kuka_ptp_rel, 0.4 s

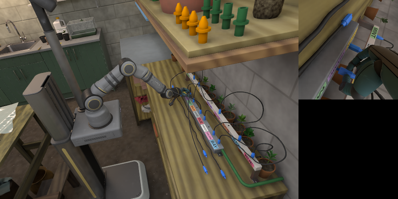R joints -17 55 -9 91 -24 -39 -51, 674 129 49, 86 -24 -45, 28 96 2, 1, tips 13 29 90, 15 49 92, 6 37 53. Torso joints 574. Base. Camera 316 -849 814, 5 80 -60, 98 -16 -13

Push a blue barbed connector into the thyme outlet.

PTP_REL {A1 0.98, A2 1.89, A3 0.50, A4 -1.12, A5 -0.10, A6 -1.71, A7 1.00}
GRIP(0.0)
SET_thumb({thumb_x -0.1, thumb_y 1.0, thumb_z -1.0})
SET_index({index_x 0.0, index_y -1.0, index_z -1.0})
